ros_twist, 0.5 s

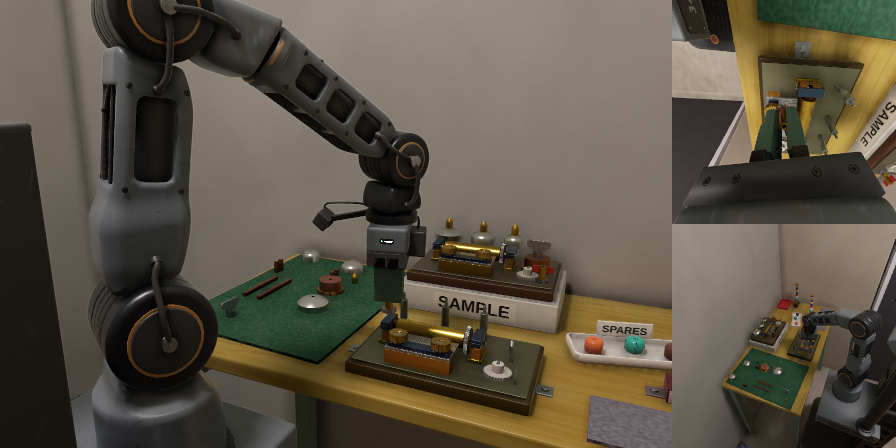R 344 -158 978, 0 1 -100, 96 27 1, 10. Base. Camera -324 -426 1261, 86 45 -25, 46 -89 -1

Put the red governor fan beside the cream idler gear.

twist: {linear: {x: -0.007, y: -0.224, z: -0.003}, angular: {x: -0.01, y: 0.00, z: -0.26}}
gripper: {position: 0.007}
cmd_vel: {linear: {x: 0.000, y: 0.000}, angular: {z: 0.000}}
